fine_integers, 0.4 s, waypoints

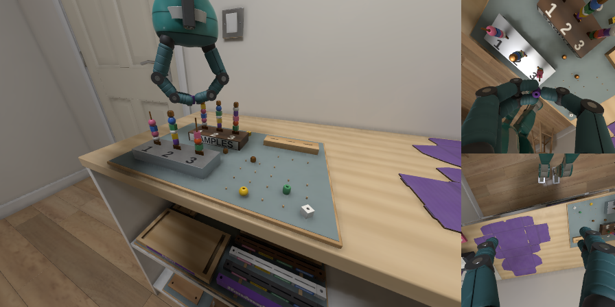R 371 -172 387, 0 0 -100, 0 100 0, 126, tips 0 -75 146, 12 74 147, -12 74 147. L 375 263 138, -3 2 -100, 77 -63 -4, 2, tips 0 12 129, 12 -8 131, -12 -8 131. Base. Head 34 29. Camera 178 51 193, 73 49 -48, 56 -83 0
37064,-17188,38749,-26,-31377,-10,12610,0,-7491,14557,1152,7366,14673,-1151,7366,14673,37471,26349,13800,-28061,-13337,327,236,0,1164,12902,1152,-760,13065,-1151,-803,13069,0,0,0,5928,5037

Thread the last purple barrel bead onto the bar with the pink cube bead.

37058,-17171,38753,-22,-31380,-3,12610,0,-7487,14560,1152,7360,14675,-1151,7360,14675,37855,26332,12701,-28055,-13315,372,8,0,1036,12853,1151,-637,13015,-1152,-720,13029,3,3,1,5927,5030
